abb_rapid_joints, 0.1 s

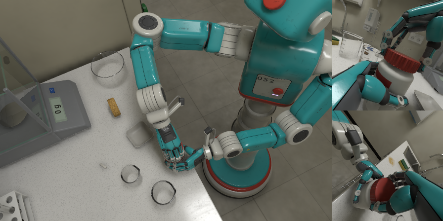R joints -42 109 49 108 113 -51 -18, 349 -206 1014, 0 0 -100, 70 71 0, 48, tips 10 2 83, 14 59 83, 2 61 83, -9 58 80, -18 54 73. L joints 34 -11 -52 79 12 -17 83, 357 -215 966, 0 -99 -15, -99 2 -13, 52, tips 11 5 81, 14 -58 83, 3 -57 84, -8 -57 81, -18 -56 72. Torso joints 360. Camera 593 -73 1711, -43 -24 -87, -34 94 -9
T_ROB_R: MoveAbsJ [-41.6,108.7,48.5,108.2,112.9,-51.2,-17.8], vmax, fine, tool0;
T_ROB_R: g_MoveTo 48.0;
T_ROB_R: Set_thumb [10.4,2.1,82.6];
T_ROB_R: Set_index [14.3,59.0,82.7];
T_ROB_R: Set_middle [2.0,61.0,82.6];
T_ROB_R: Set_ring [-9.1,58.2,80.3];
T_ROB_R: Set_little [-17.7,53.6,73.4];
T_ROB_L: MoveAbsJ [34.1,-10.8,-51.5,78.8,12.4,-17.3,83.4], vmax, fine, tool0;
T_ROB_L: g_MoveTo 52.4;
T_ROB_L: Set_thumb [10.9,4.8,81.5];
T_ROB_L: Set_index [14.0,-58.4,83.2];
T_ROB_L: Set_middle [2.9,-56.7,83.8];
T_ROB_L: Set_ring [-7.9,-56.6,81.0];
T_ROB_L: Set_little [-18.2,-55.9,71.9];
Set_torso [360.4];

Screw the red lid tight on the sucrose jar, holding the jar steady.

T_ROB_R: MoveAbsJ [-34.1,109.8,41.4,118.8,86.9,-50.1,29.0], vmax, fine, tool0;
T_ROB_R: g_MoveTo 33.2;
T_ROB_R: Set_thumb [12.9,41.8,71.4];
T_ROB_R: Set_index [13.5,35.9,78.7];
T_ROB_R: Set_middle [2.5,47.4,80.7];
T_ROB_R: Set_ring [-8.3,51.8,80.2];
T_ROB_R: Set_little [-17.8,55.8,72.3];
T_ROB_L: MoveAbsJ [34.1,-10.8,-51.5,78.6,12.3,-17.2,83.4], vmax, fine, tool0;
T_ROB_L: g_MoveTo 37.8;
T_ROB_L: Set_thumb [8.2,-34.0,78.5];
T_ROB_L: Set_index [13.4,-39.9,81.2];
T_ROB_L: Set_middle [3.6,-32.9,75.8];
T_ROB_L: Set_ring [-7.7,-51.5,80.9];
T_ROB_L: Set_little [-18.3,-53.5,72.2];
